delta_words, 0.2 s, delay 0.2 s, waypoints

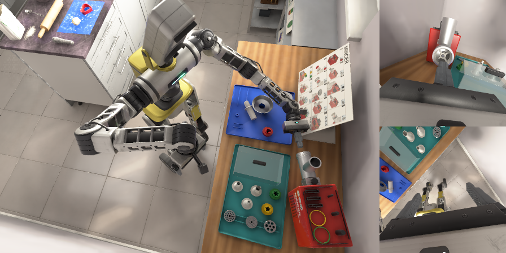R -69 816 252, 0 100 0, -68 0 -73, 110. L 422 1121 402, 4 -1 -100, -100 0 -4, 0. Base. Camera 2076, -8 90 42, 100 9 0

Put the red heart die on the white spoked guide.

R right 1 L left 25 up 18 away 15 tipaway 22 tipleft 1 open 21 B500500500
